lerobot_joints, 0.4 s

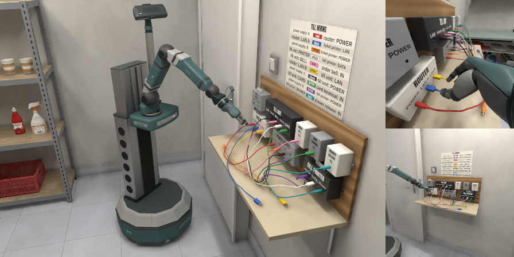R joints 5 24 101 2 56, 729 -22 1002, 48 46 -74, 69 -73 0, 13, tips 15 27 124, 15 66 126, 6 44 75. Torso joints 539. Base. Camera 1376 -1411 1664, -53 74 -41, 82 56 -3
{"j1.pos": 5.0, "j2.pos": 23.9, "j3.pos": 100.6, "j4.pos": 2.0, "j5.pos": 56.1, "grip.pos": 13, "thumb_x.pos": 15.5, "thumb_y.pos": 27.3, "thumb_z.pos": 123.9, "index_x.pos": 15.1, "index_y.pos": 66.2, "index_z.pos": 125.7, "middle_x.pos": 6.4, "middle_y.pos": 43.7, "middle_z.pos": 74.6, "t1.pos": 539.1, "forward.pos": 0.0, "left.pos": 0.0, "turn_left.pos": 0.0}

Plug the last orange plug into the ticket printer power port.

{"j1.pos": 4.9, "j2.pos": 23.9, "j3.pos": 100.6, "j4.pos": 2.0, "j5.pos": 56.1, "grip.pos": 14, "thumb_x.pos": 15.5, "thumb_y.pos": 27.6, "thumb_z.pos": 124.0, "index_x.pos": 15.5, "index_y.pos": 66.0, "index_z.pos": 125.4, "middle_x.pos": 6.2, "middle_y.pos": 44.0, "middle_z.pos": 74.2, "t1.pos": 542.9, "forward.pos": -0.1, "left.pos": 0.0, "turn_left.pos": 0.0}
